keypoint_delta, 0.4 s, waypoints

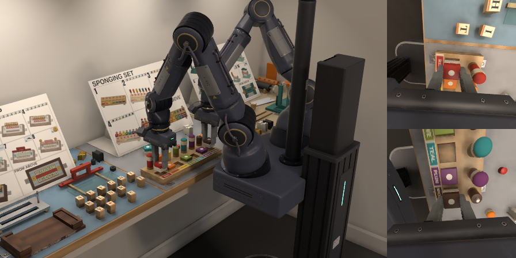R 65 778 1698, 0 100 1, -75 0 66, 31. L -105 777 1504, 1 100 0, -75 0 66, 31. Base. Camera 840, 0 40 92, 100 -1 0

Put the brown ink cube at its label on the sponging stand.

R501502500476500521522500480 L500501500522500481477501521 B500500500
